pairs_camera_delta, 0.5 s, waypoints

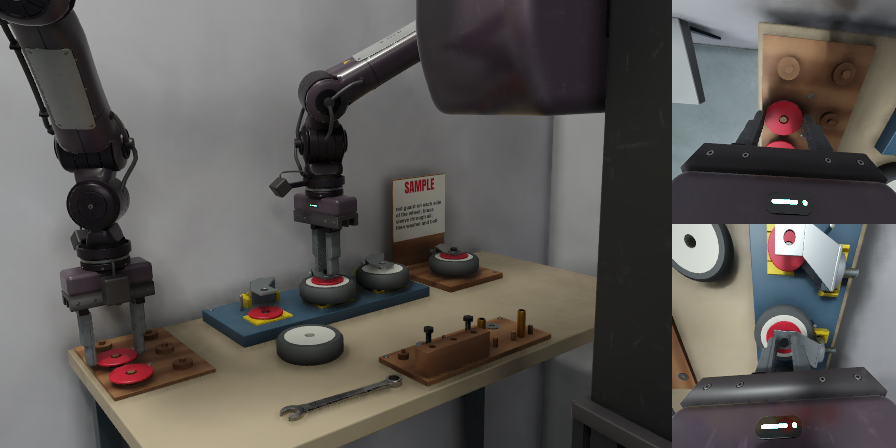R -15 70 1062, 3 98 20, -68 -12 72, 19. L -306 174 869, 3 98 20, 81 -14 57, 55. Base. Camera 1202, -3 -98 -20

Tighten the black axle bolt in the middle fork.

R: position x=+0 y=+0 z=+0 rotation rx=+0.6 ry=+19.9 rz=+4.3 grip=-19 | L: position x=+0 y=+0 z=+0 grip=-5 | base forward=+0 left=+0 turn_left=+0.0
